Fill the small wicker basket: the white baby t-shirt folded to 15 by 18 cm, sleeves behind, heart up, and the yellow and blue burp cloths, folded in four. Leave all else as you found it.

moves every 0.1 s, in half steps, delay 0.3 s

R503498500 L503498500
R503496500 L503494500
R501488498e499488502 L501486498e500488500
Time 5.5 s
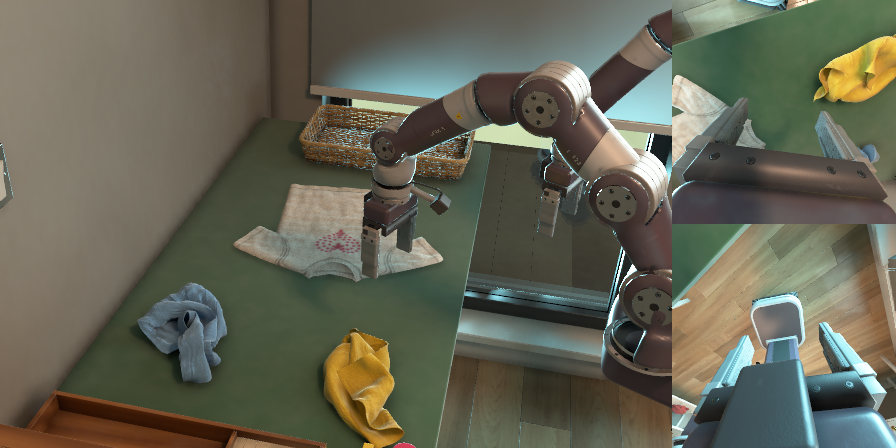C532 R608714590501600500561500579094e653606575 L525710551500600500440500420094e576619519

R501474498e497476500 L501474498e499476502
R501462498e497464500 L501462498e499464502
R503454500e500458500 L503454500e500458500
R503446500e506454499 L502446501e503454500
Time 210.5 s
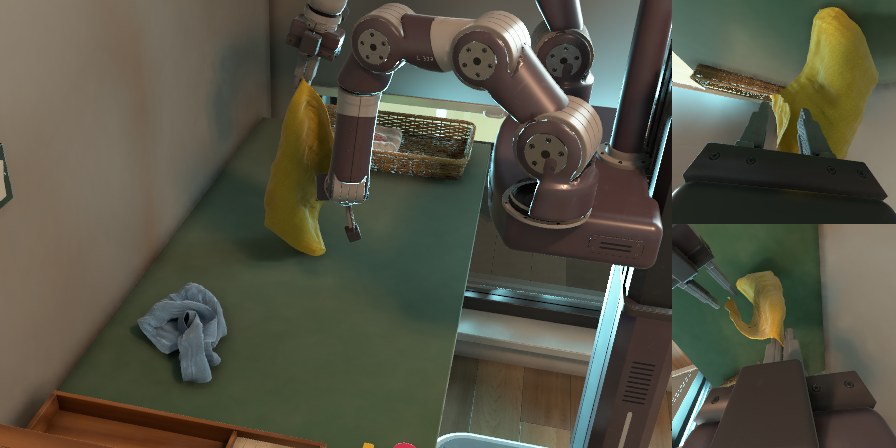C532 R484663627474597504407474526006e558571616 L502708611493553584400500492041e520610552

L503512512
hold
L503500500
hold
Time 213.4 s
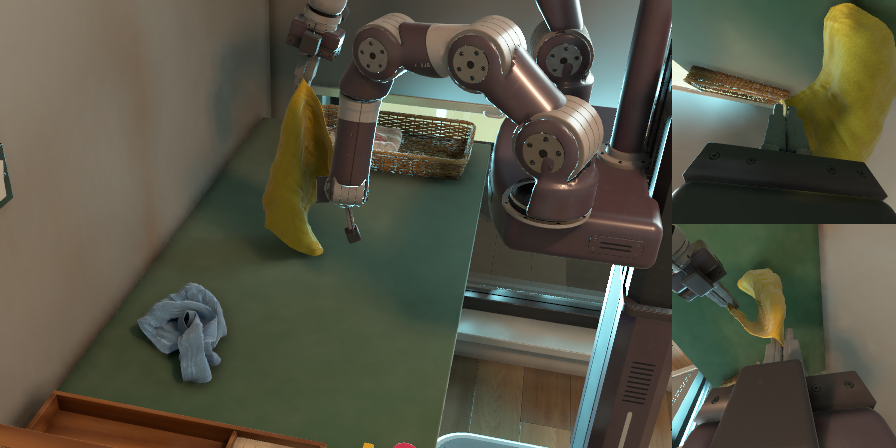C532 R484663627474597504407474526006e558571616 L502713616493553584400500492006e521615557

hold
hold
hold
hold
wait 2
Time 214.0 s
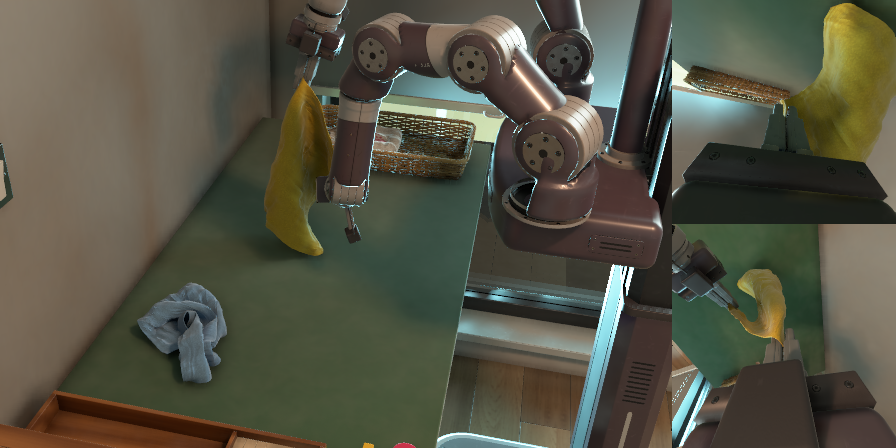C532 R484663627474597504407474526006e558571616 L502713616493553584400500492006e521615557

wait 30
L501500498502500501490
hold
hold
hold
hold
hold
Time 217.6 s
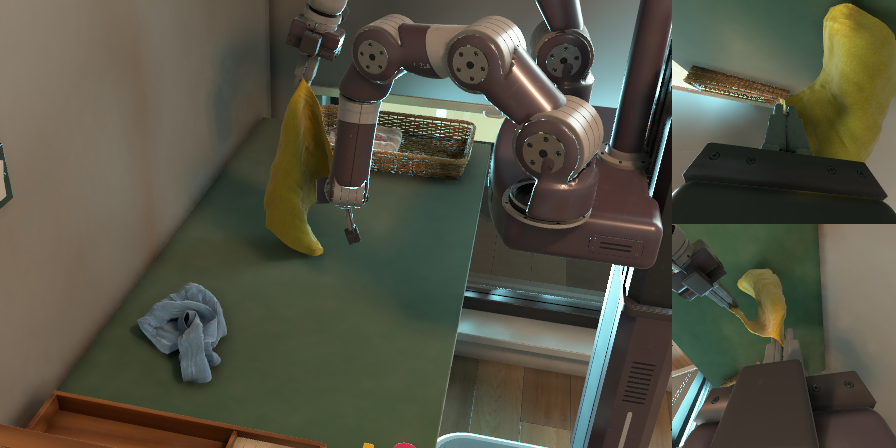C532 R484663627474597504407474526006e558571616 L502713616493553585400500491005e521616557

hold
hold
hold
hold
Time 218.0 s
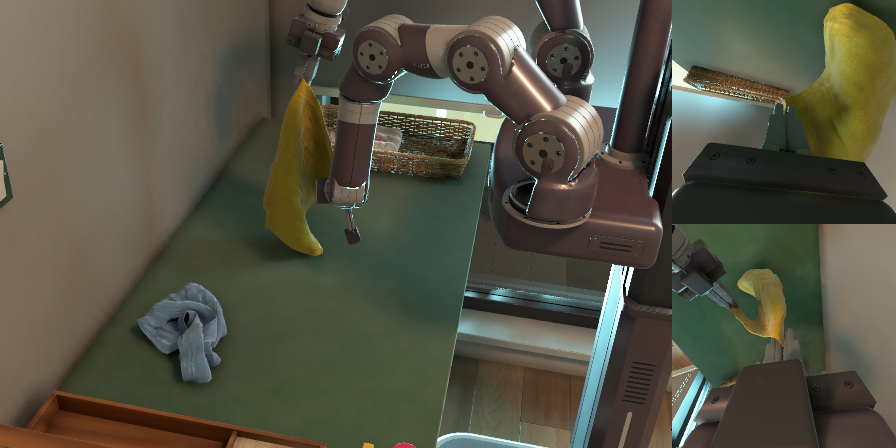C532 R484663627474597504407474526006e558571616 L502713616493553585400500492005e521616557

hold
hold
hold
hold
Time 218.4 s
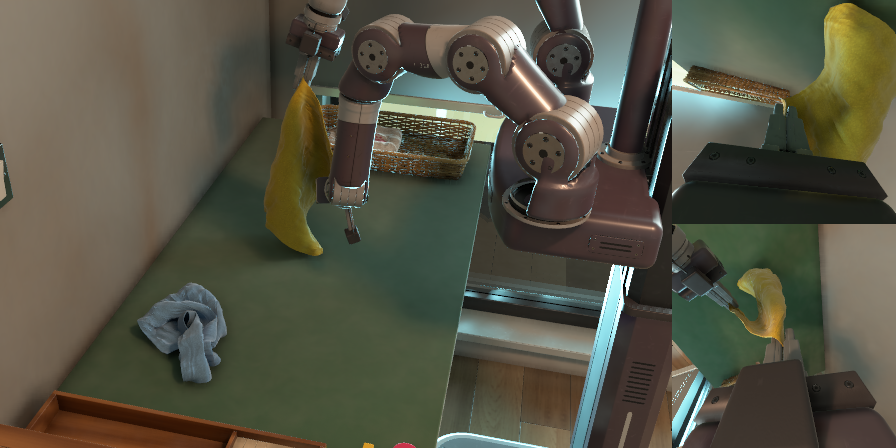C532 R484663627474597504407474526006e558571616 L502713616493553585400500492005e521616557

hold
hold
hold
hold
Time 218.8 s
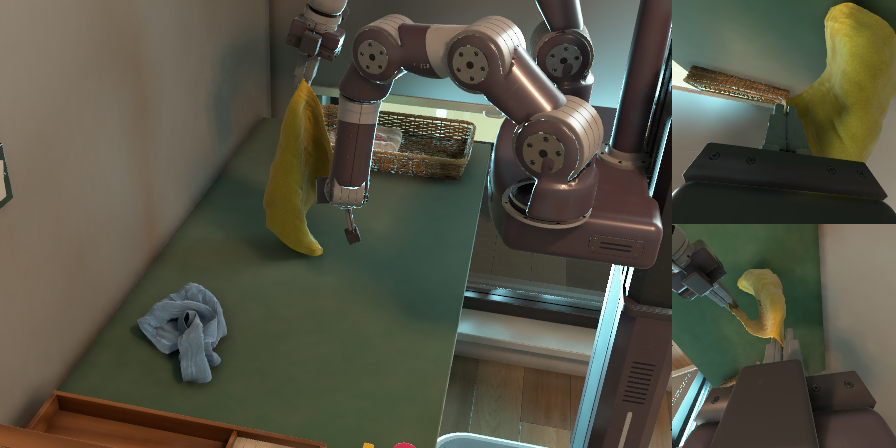C532 R484663627474597504407474526006e558571616 L502713616493553585400500492005e521616557

hold
hold
hold
hold
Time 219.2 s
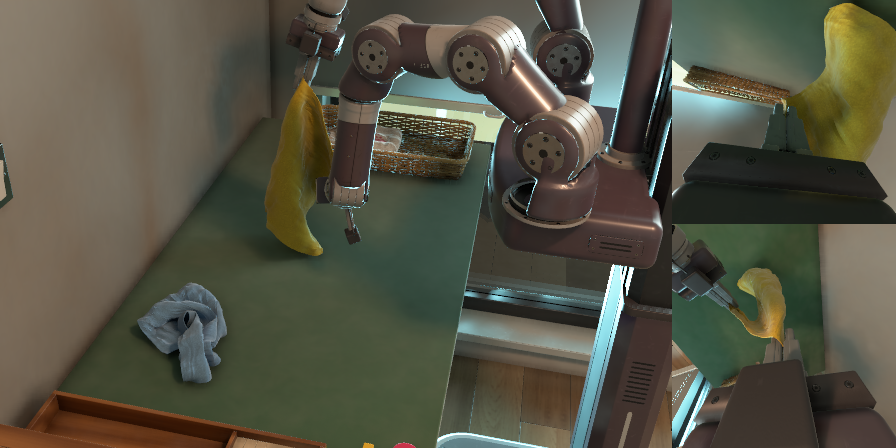C532 R484663627474597504407474526006e558571616 L502713616493553585400500492005e521616557

hold
hold
hold
hold
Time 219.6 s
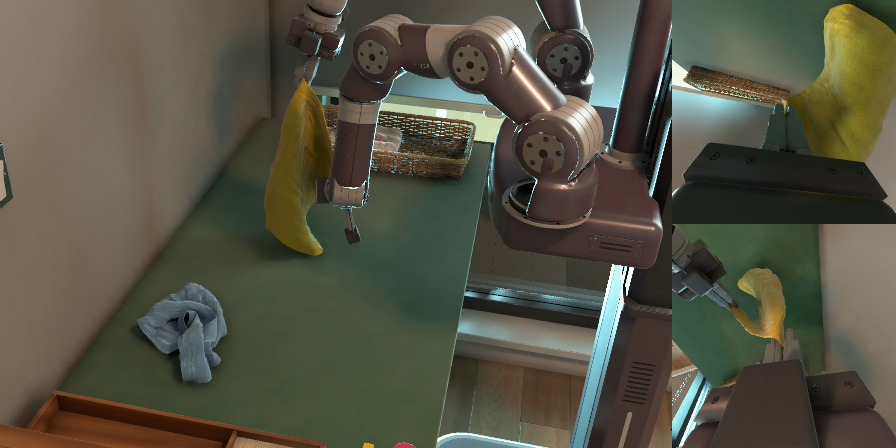C532 R484663627474597504407474526006e558571616 L502713616493553585400500492005e521616557

hold
hold
hold
hold
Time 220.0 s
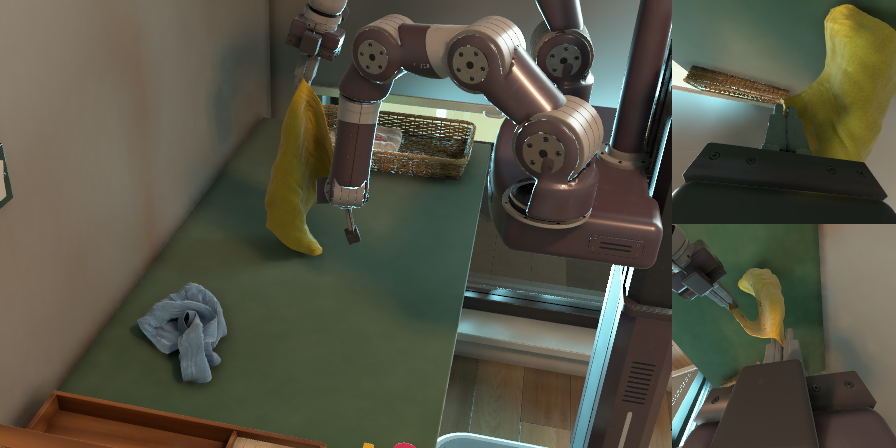C532 R484663627474597504407474526006e558571616 L502713616493553585400500492005e521616557

L500494493494498505500
L498492489487494508500
R504498498501498498500 L496488485481490513500
L494486478478488516500
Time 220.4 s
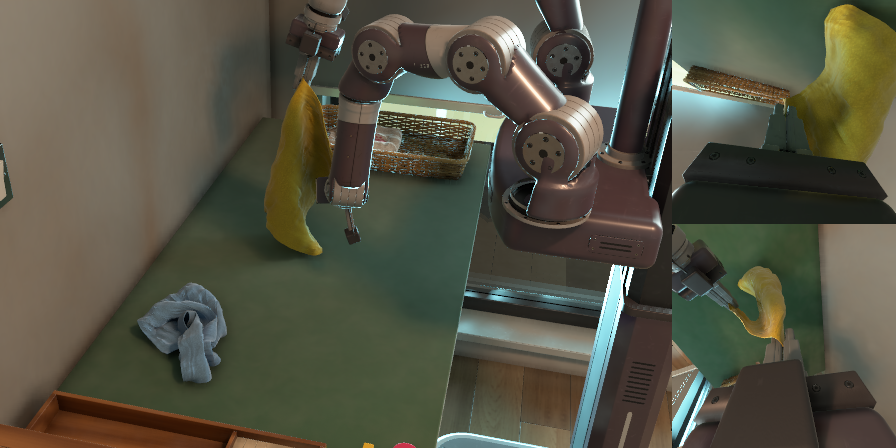C532 R484663627474597504407474526006e558571616 L502713616493553585400500492005e521616557

R504498498498498499500 L494482474477488518500
R504498498498498499500 L493480473476486520500
R505498496501498498500 L492478470476486520500
R507500497501498498500 L493476465477488518500
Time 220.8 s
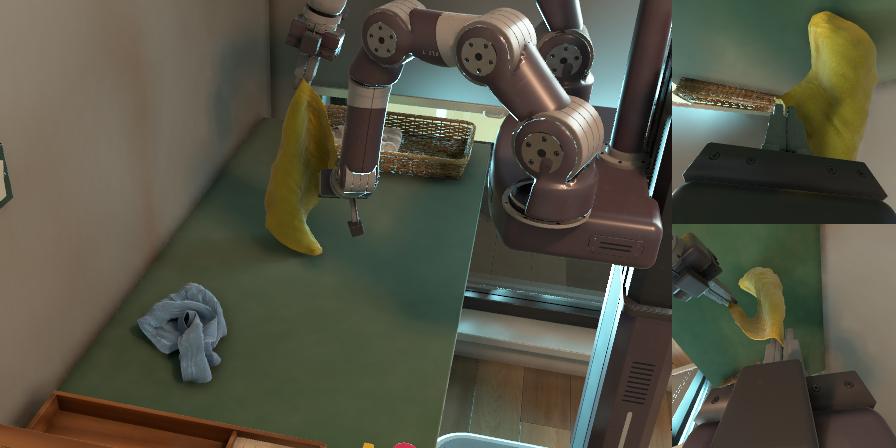C532 R484663627475597504406475525006e558571616 L501711613483562577402490486005e525609558

R507500497 L493476463477488518500
R506500495501498498500 L494474461475486517500
R506500495500496497500 L495472459475488514500
R509500494500496497500 L498470459476490510500
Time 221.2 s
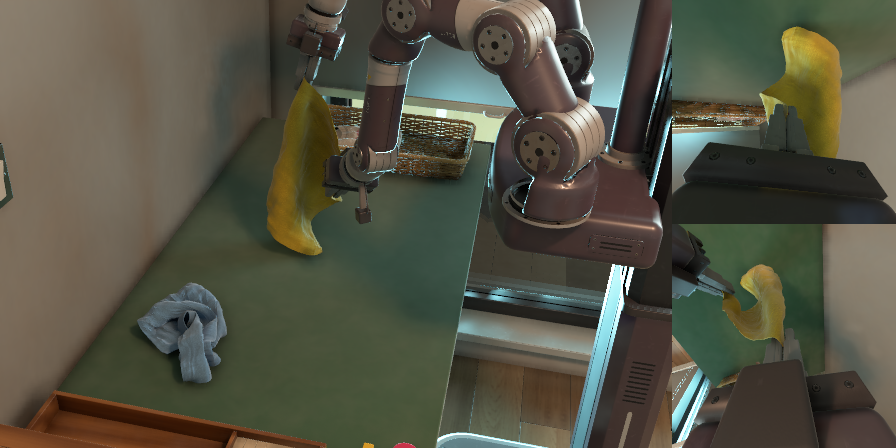C532 R485663626476597503406476523006e558571616 L499707607467570563406474480005e532599558

R514504495501494496500 L499470457477494501500
R519508491502490494500 L504470454477496491500
R518510489501488491500 L505470452477498484500
R518510489501488491500 L505468452479498482500
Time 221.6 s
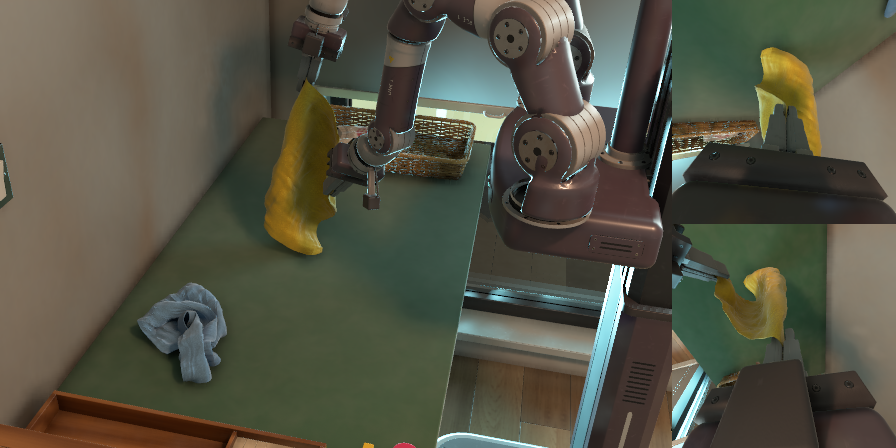C532 R486664626478597503405478521006e558571616 L498701598455576547411461478005e539591557

R520514490501488491500 L507466453479498482500
R520518490500486490500 L508468451477498481500
R521522488500486490500 L508468451478500479500
R519522487500486490500 L508466451478500479500
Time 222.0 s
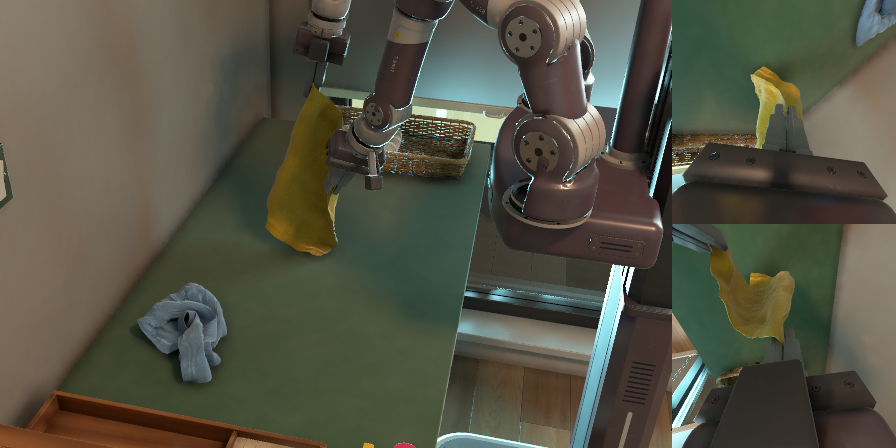C532 R489666624482598502403482514006e558571615 L499695590461585535408465482005e542581551

R519522487501486491500 L509466450481500479500
R519524487501486491500 L509466450479498478500
R521524488500484490500 L512468452480498476500
R521524488500486490500 L511468454480500476500
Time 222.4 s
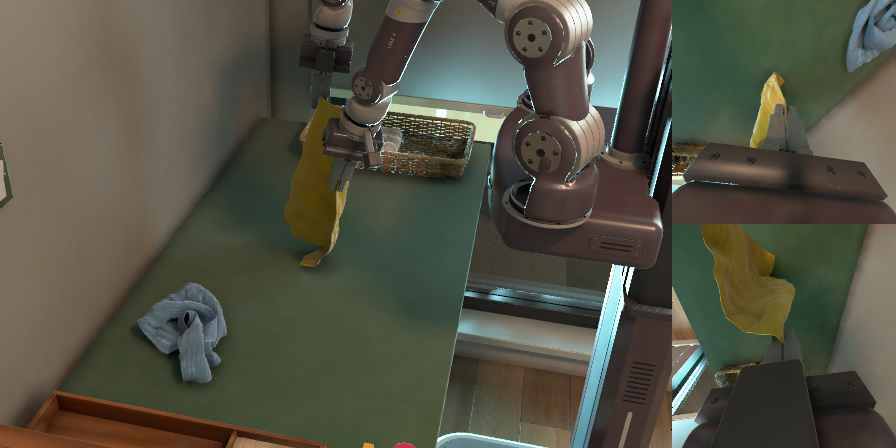C532 R494671622490600501401490503006e556573615 L502688578476595519403478487005e545574545

R517518490499488492500 L510472463485500479500
R515514493499492494500 L508480471489500485500
R510506497500496497500 L506488485493500493500
L502494494497500498500
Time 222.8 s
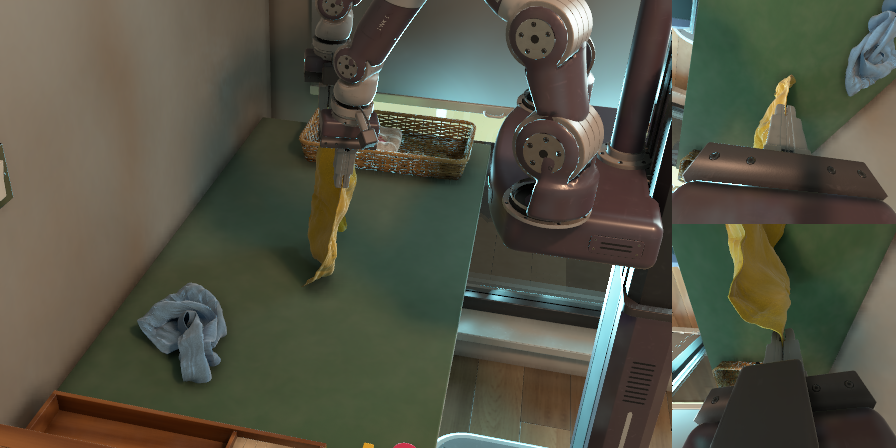C532 R498676619497600500400497492006e553575614 L504681568493600505401493488002e545570541

hold
R501498498
hold
hold
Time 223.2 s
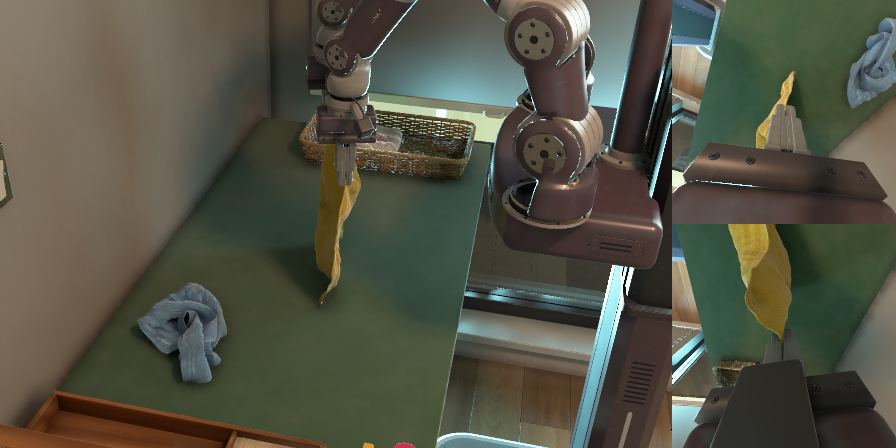C532 R499678619500600500401500488006e553576614 L505678565500600500401500489002e545570540

hold
hold
hold
hold
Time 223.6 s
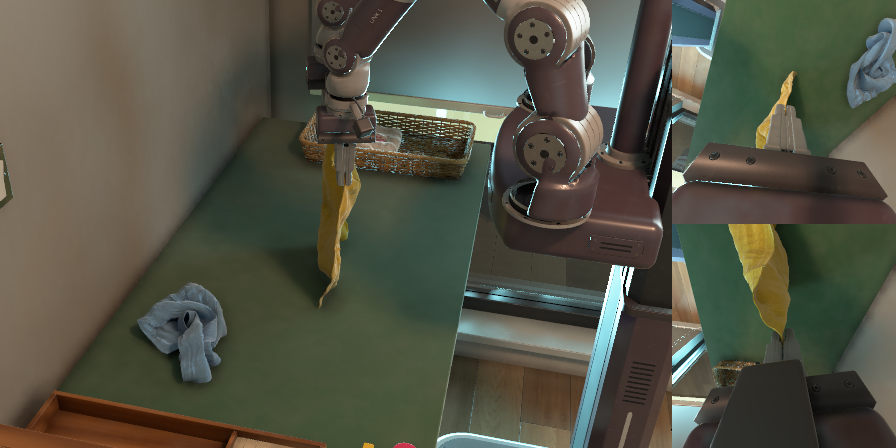C532 R499678618500600500401500489006e553576614 L505678565500600500401500489002e545570540

hold
hold
hold
hold
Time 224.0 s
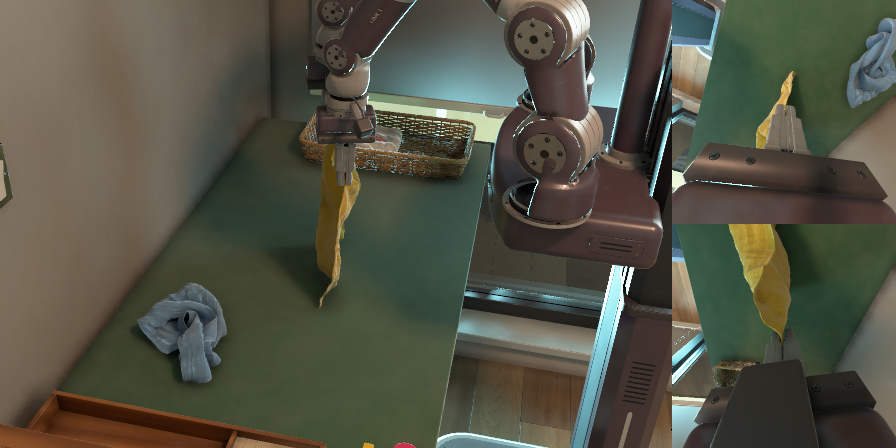C532 R499678618500600500401500489006e553576614 L505678565500600500401500489002e545570540

hold
hold
hold
hold
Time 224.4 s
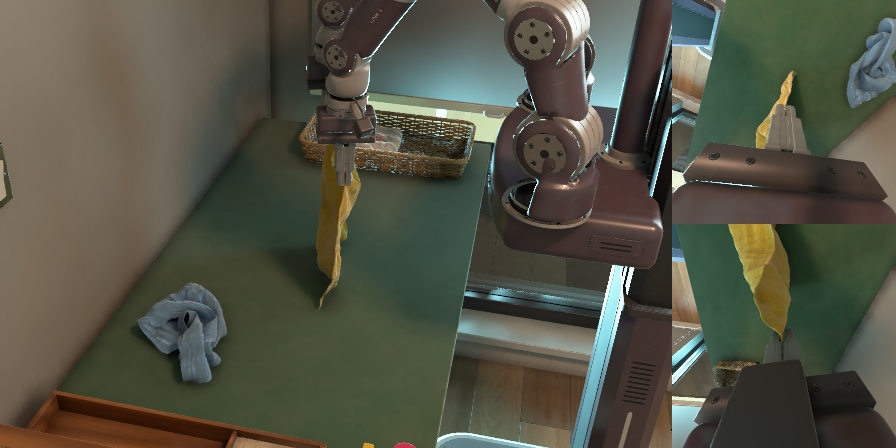C532 R499678618500600500401500489006e553576614 L505678565500600500401500489002e545570540

hold
hold
R510496497 L512496494
R519494494 L523494489
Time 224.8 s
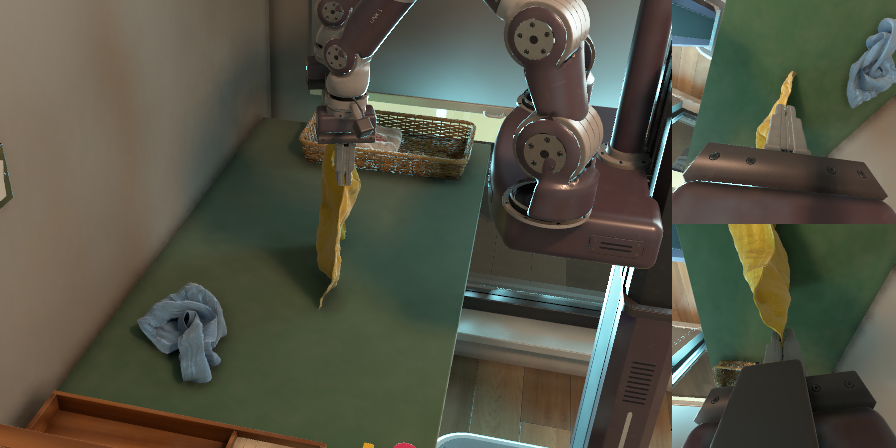C532 R499678618500600500401500489006e553576614 L505678565500600500401500489002e545570540

R530492490 L531492485
R535490489 L537492480
R537490490 L538492478
R537492490 L537492480
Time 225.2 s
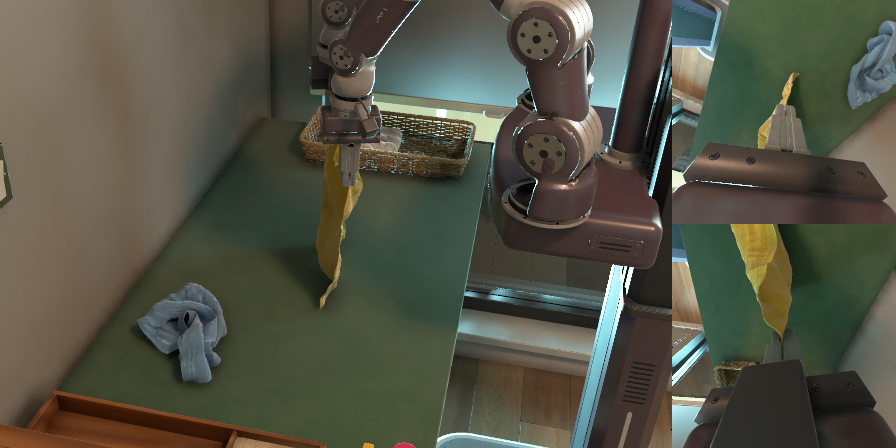C532 R502678618500600500401500489006e554575614 L508678563500600500401500489002e547569539

R535492489 L537490480
R535492489 L537490480
R537490490 L538490478
R537490490 L538492478
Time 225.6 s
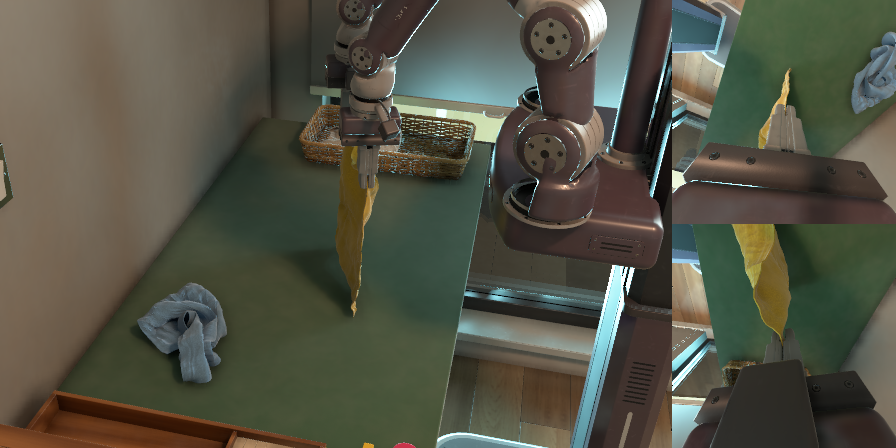C532 R509676615499600500401499489006e559571612 L515676559500600500401500489002e552566536

R535490489 L537492480
R535492489 L534492480
R529494491 L530492482
R522494494 L524494488
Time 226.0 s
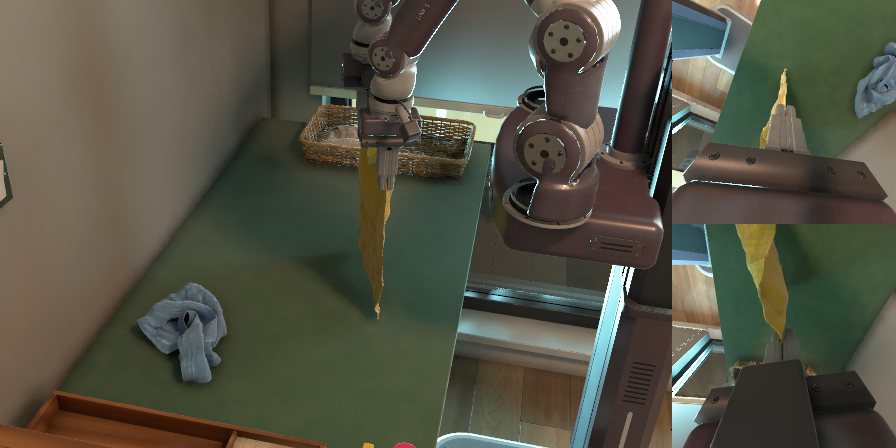C532 R517674613499600500401500489006e565568611 L523674554499600500401500489002e559563532

hold
hold
hold
hold
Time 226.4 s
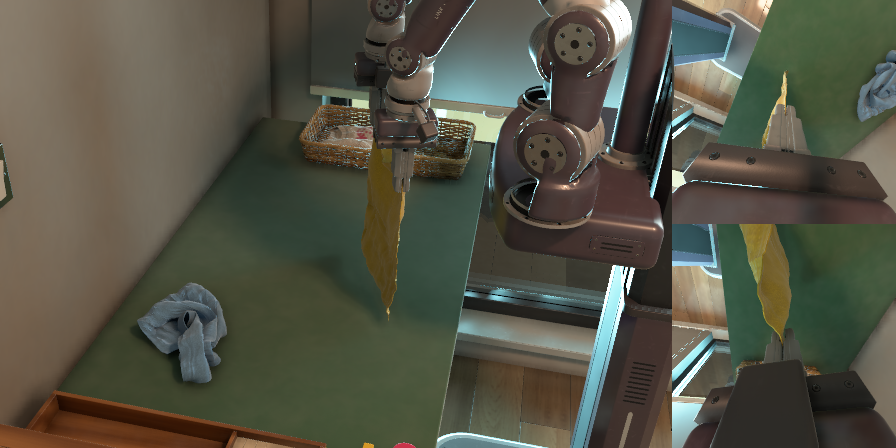C532 R522673612500600500401500489006e570566611 L528673551500600500401500489002e564561528

hold
hold
hold
hold
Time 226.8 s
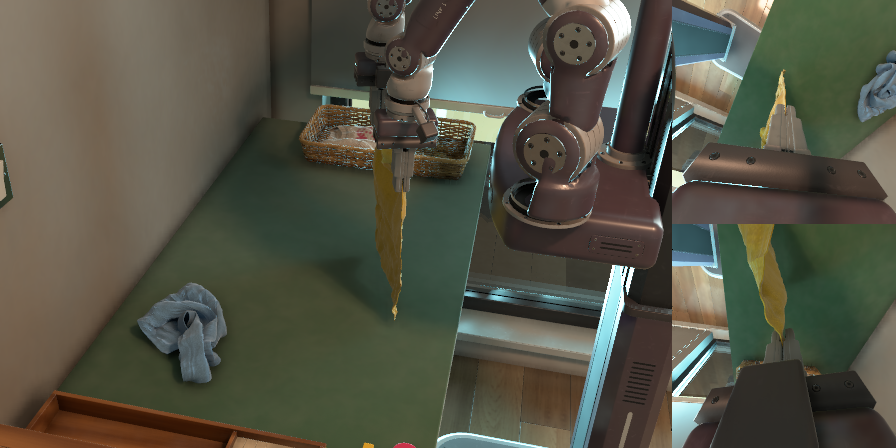C532 R522673612500600500401500489006e570566611 L528673551500600500401500489002e564561528

hold
hold
hold
hold
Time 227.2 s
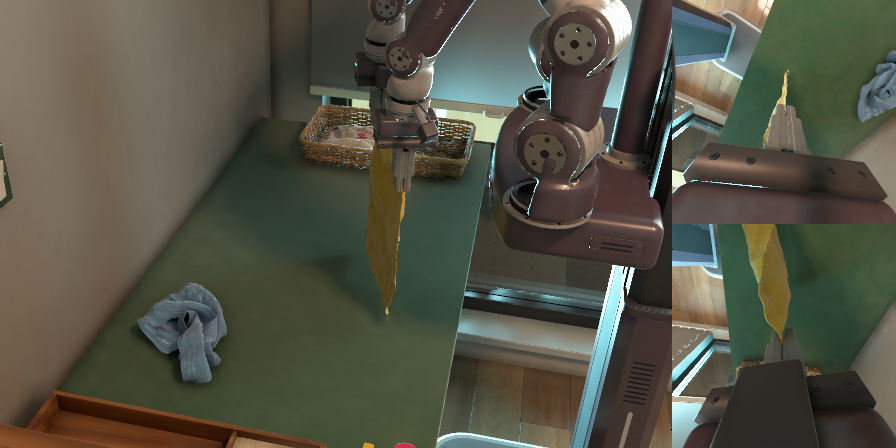C532 R522673612500600500401500489006e570566611 L528673551500600500401500489002e564561528

hold
hold
hold
hold
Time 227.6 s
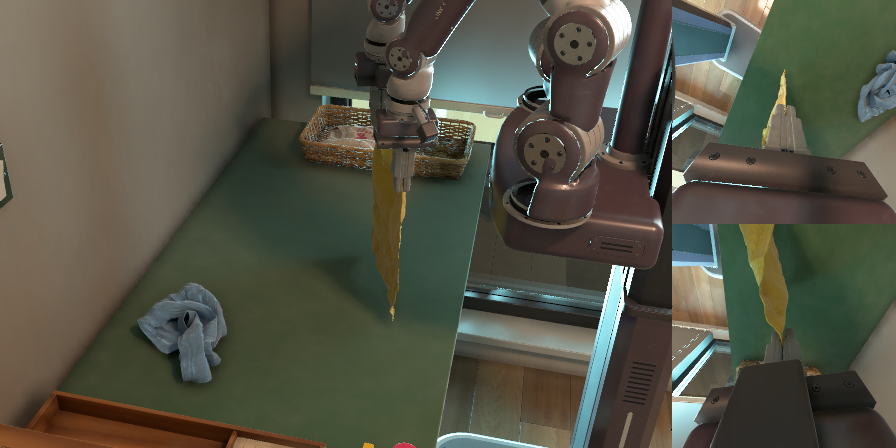C532 R522673612500600500401500489006e570566610 L528673551500600500401500489002e564561528

hold
hold
hold
hold
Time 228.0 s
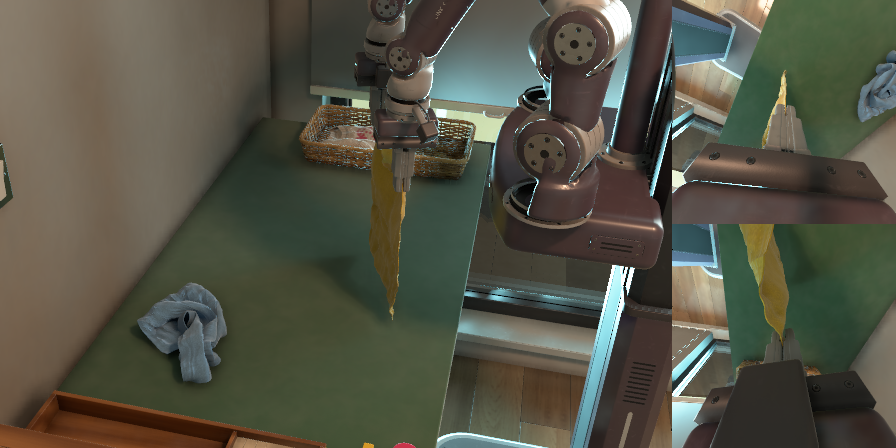C532 R522673612500600500401500489006e570566610 L528673551500600500401500489002e564561528

hold
hold
hold
hold
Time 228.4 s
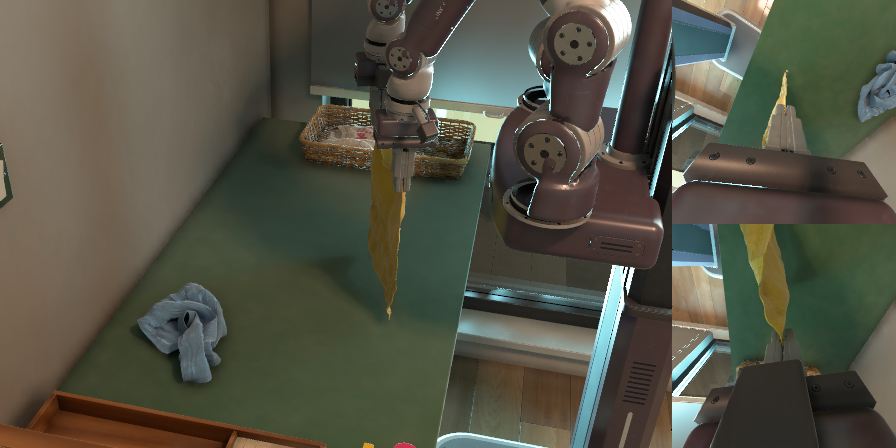C532 R522673612500600500401500489006e570566611 L528673551500600500401500489002e564561528

hold
hold
hold
hold
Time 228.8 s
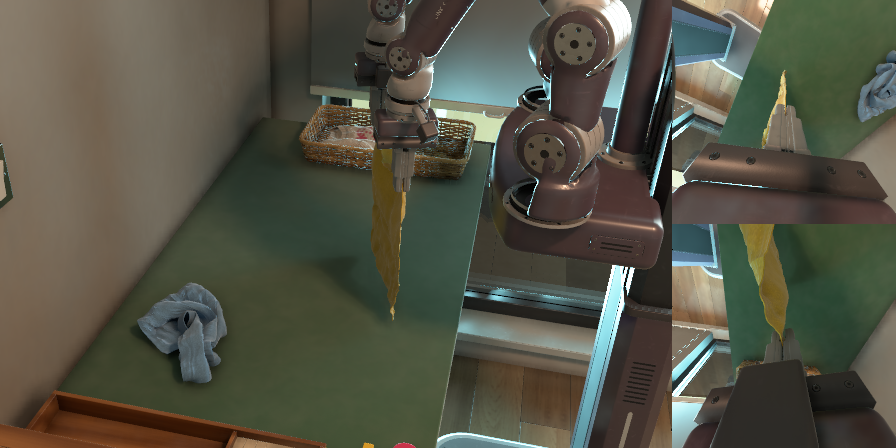C532 R522673612500600500401500489006e570566611 L528673551500600500401500489002e564561528

hold
hold
hold
hold
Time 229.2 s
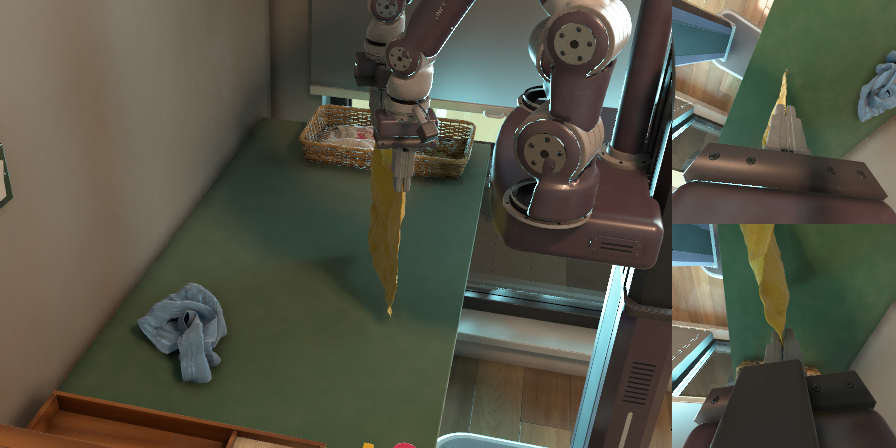C532 R522673612500600500401500489006e570566611 L528673551500600500401500489002e564561528

hold
hold
hold
hold
hold
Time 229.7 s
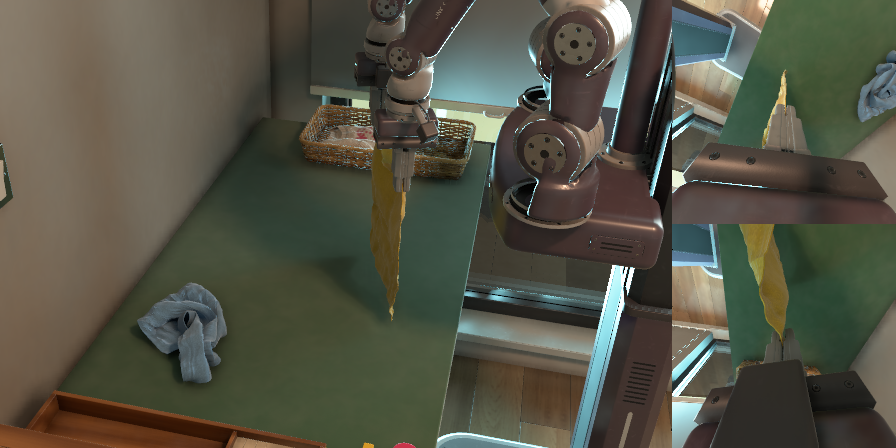C532 R522673612500600500401500489006e570566611 L528673551500600500401500489002e564561528

R496508499 L497508498
R488518499 L489518495
R478526499 L480526493
R471528499 L470528493
R467528498 L466526493
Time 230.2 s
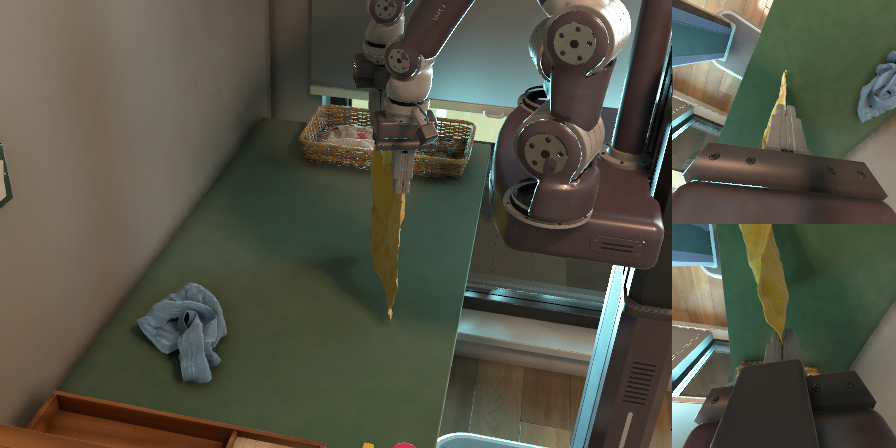C532 R521675612500600500401500489006e569566611 L528675551500600500401500489002e563561529

R464524499 L466524493
R464522499 L466522493
R464520496 L465520494
R462518495 L463520493
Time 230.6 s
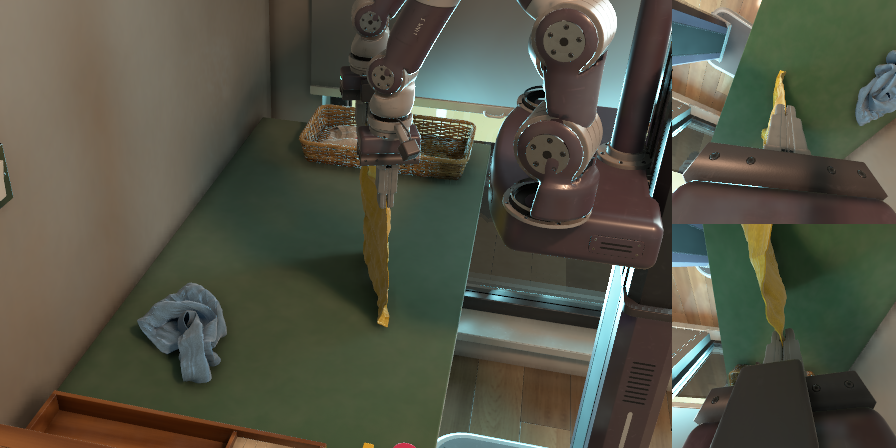C532 R514681611501600500401501489006e562570610 L521681549501600500401501489002e555564532

R461518496 L462520495
R461518496 L460518493
R464518496 L462518495
R464518496 L462518495
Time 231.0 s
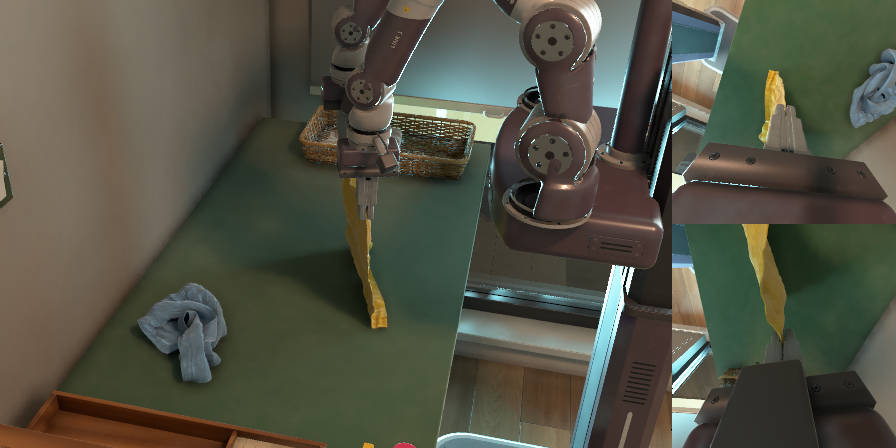C532 R506685611500600500401500489006e554576610 L513686548500600500401500489002e547569533

R462520495 L462518495
R461518496 L463518493
R461518496 L462518495
R462518495 L462518495
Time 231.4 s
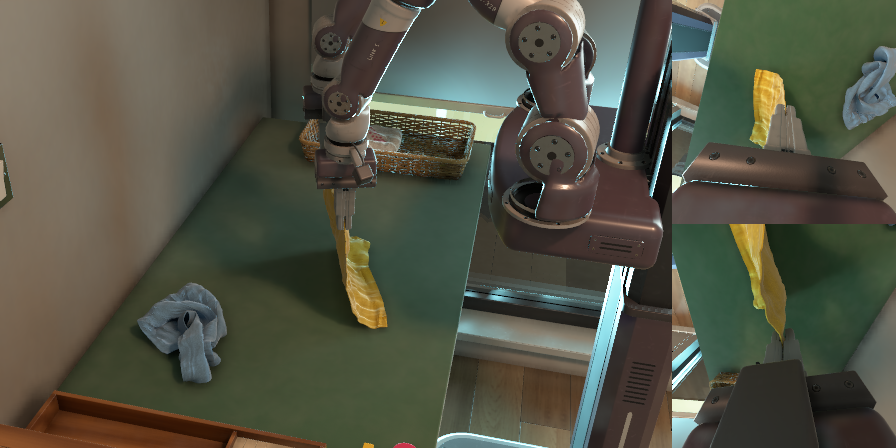C532 R497690610500600500401500489006e547582610 L504690547500600500401500489002e539573534

R462518495 L462520495
R462518495 L464520496
R464520496 L464520496
R464522496 L466522495
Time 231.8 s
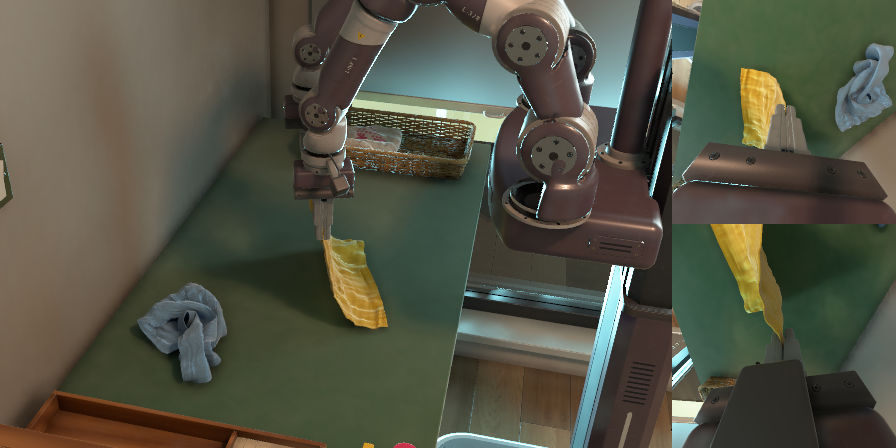C532 R488694609500600500401500489006e540589609 L495694546500600500401500489002e532578534

R466524495 L466524495
R469528495 L468528496
R469530495 L471530496
R471532496499500504500 L472532497
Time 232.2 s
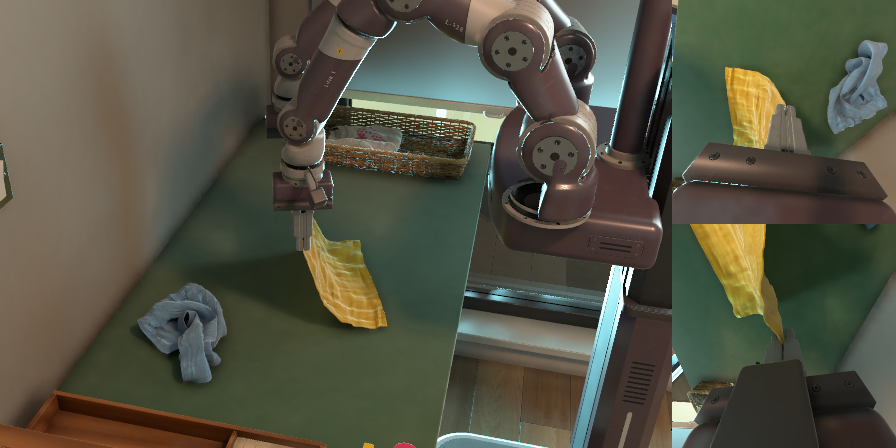C532 R480700608501600500401501489006e535597609 L487700545500600500401500489002e526584534

R472532497 L475532497
R474534498499500504500 L475534497
R477536498499500504500 L478536496
R477536498501500506500 L480536498
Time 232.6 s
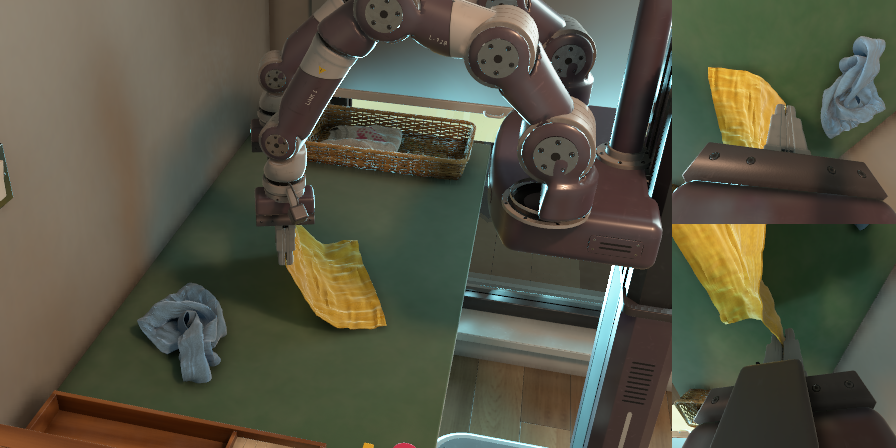C532 R473707607499600500401499489006e530606608 L480707544500600500401500489002e519591534

R480536498501500506500 L480536498
R480538498501500506500 L480536498
R480536498498500506500 L482536497
R486530499499500504500 L488530499
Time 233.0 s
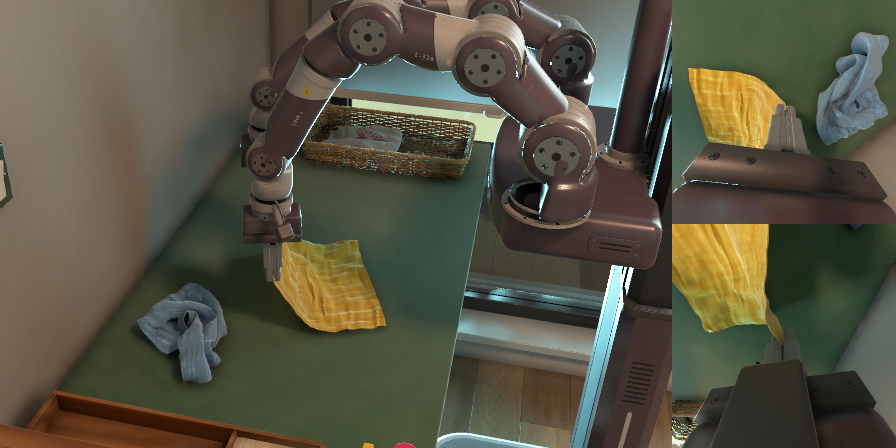C532 R467715606497600500401497489006e526615608 L475715544500600500401500489002e514600534

R493520500499500504500 L493522500
R497510500 L497510500
hold
R503498500
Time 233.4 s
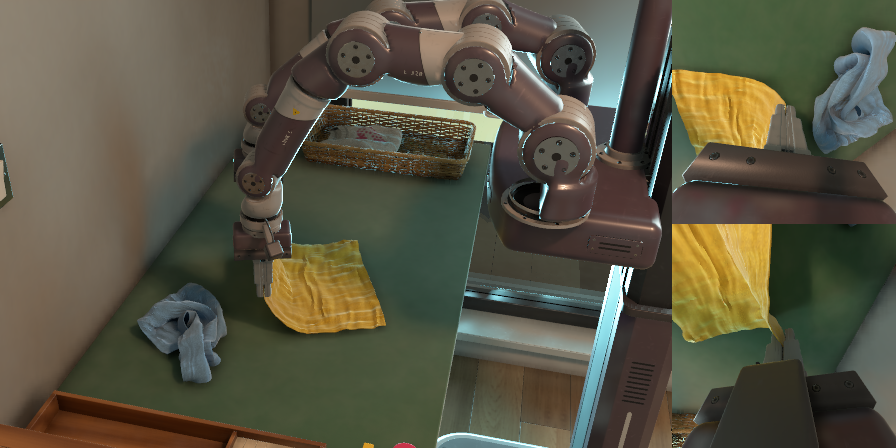C532 R463722606494600500401494489006e524624608 L471722543500600500401500489002e510607534

hold
hold
hold
R503498502
L502496501
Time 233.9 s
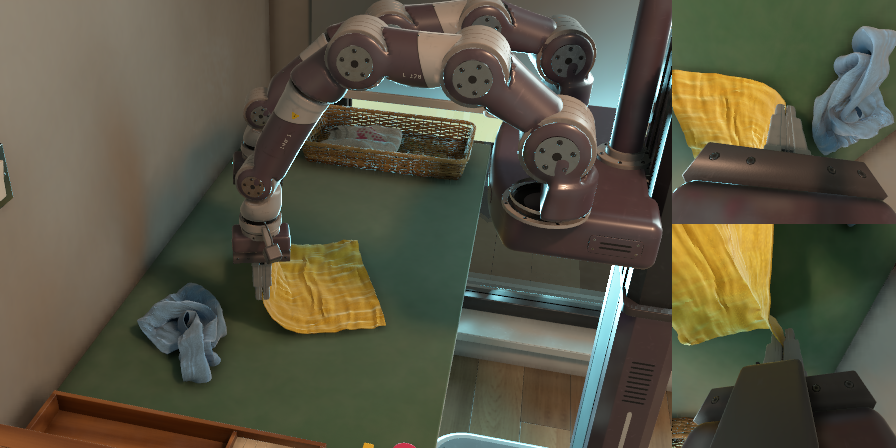C532 R463723606493600500401493489006e524626607 L470723543500600500401500489002e510609534

hold
R502498501
hold
hold
hold
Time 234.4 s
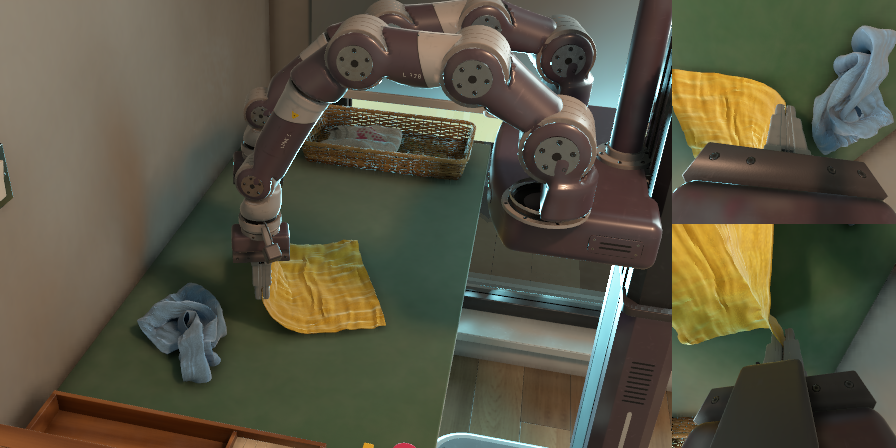C532 R463723606493600499401493489006e524626608 L470723543500600500401500489002e510609534

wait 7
R510496500502498501500 L512496501500498500500
R517494500502496501500 L523494502
R523494499499496502500 L534492500500496500500
R528494498499496502500 L539492501500496500500
R532494501500496503500 L542492501502496501500
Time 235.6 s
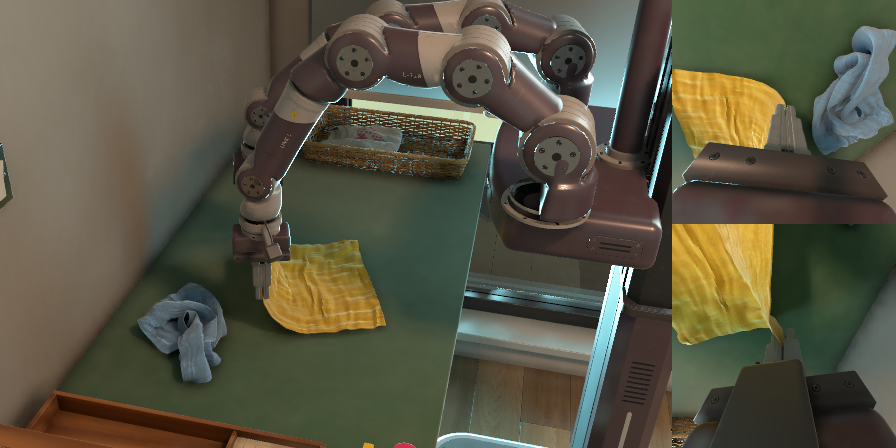C532 R463723606493600500401493488006e524625608 L471723543500600500401500488002e510608534

R532494501502496504500 L540494502500496503500
R532496501499496504500 L540496502500496503500
R533498502499496504500 L540496502502496504500
R533498502501498506500 L540496502
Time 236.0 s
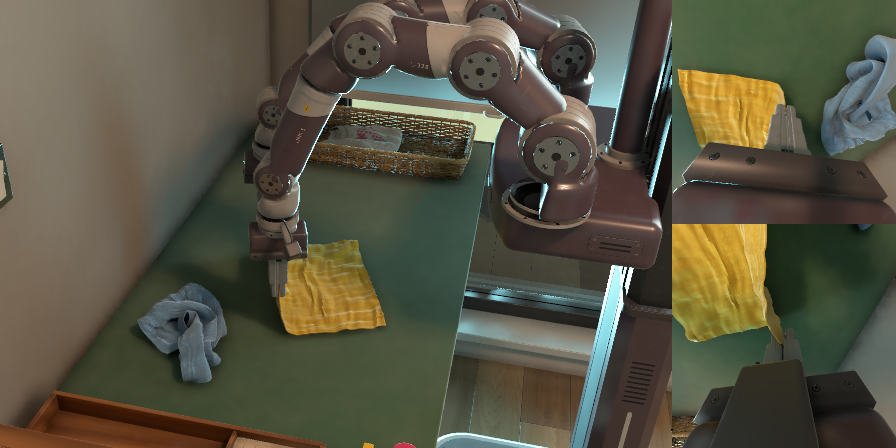C532 R468722606491600500401491485006e526619607 L478722543499600500401499485002e513604534

R533498502501498506500 L542498503500498503500
R533500502501498506500 L541500505501500506500
R534502505500500507500 L539504504503500507500
R534506505499500509500 L536506504504500508500
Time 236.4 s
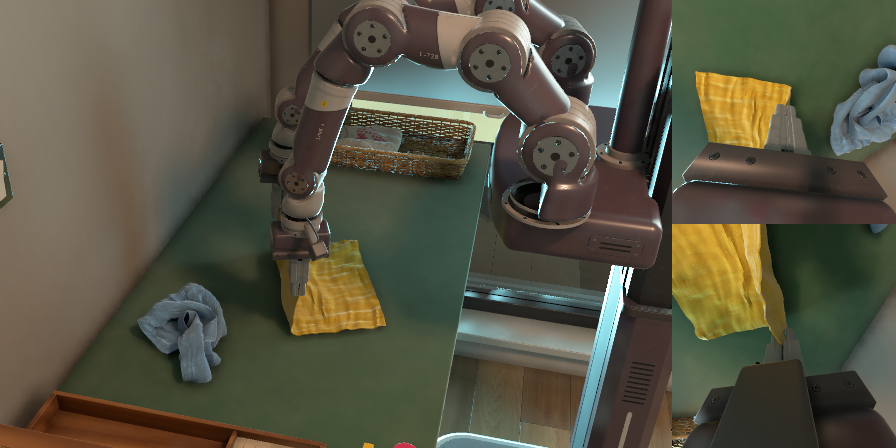C532 R475722606487599500402487483006e529613608 L487721544496600501402496483002e516600535

R534508505500500510500 L537508507504500508500
R534512507500500510500 L536510509505500511500
R534514507499500512500 L537512507505500511500
R532516506501500513500 L536514509506500512500
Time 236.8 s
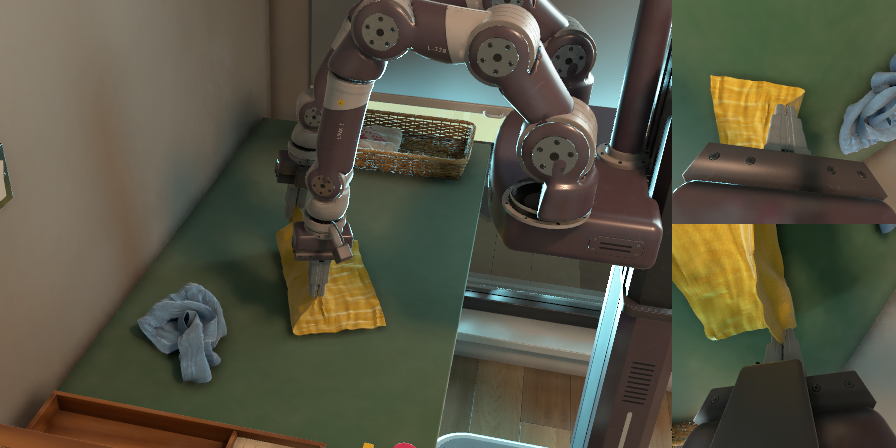C532 R482723607482598499403482482006e532608608 L495722545491600503402492482002e519599537

R532516506501500513500 L534516507506500512500
R534518505501500513500 L532516506507500510500
R531516505501500513500 L534516505506500509500
R532518506501500513500 L534516505506500509500
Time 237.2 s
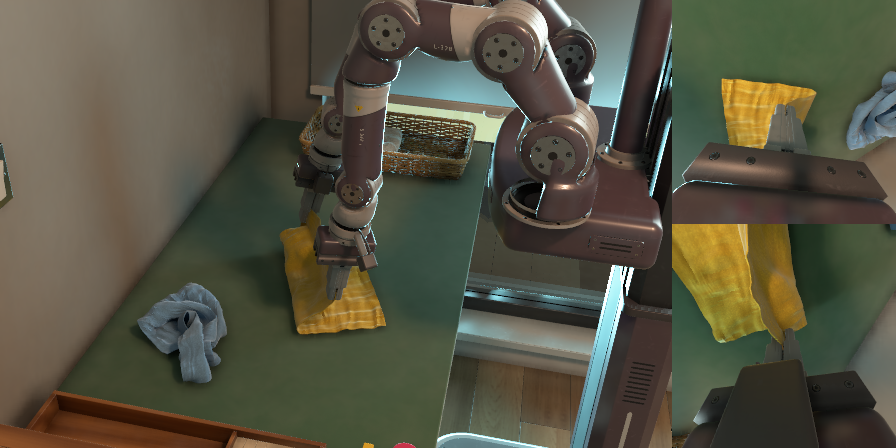C532 R489726608473596499405474483006e534607609 L502725546483598506403484482002e522600539

R532518506501500513500e505508504 L532518506506500509500e494528518
R531520505501500513500 L532520506506500509500e496534519
R529522504501500513500 L529522504506500509500e495536516
R529522504502500511500e500516500 L529522504506500509500e501538513
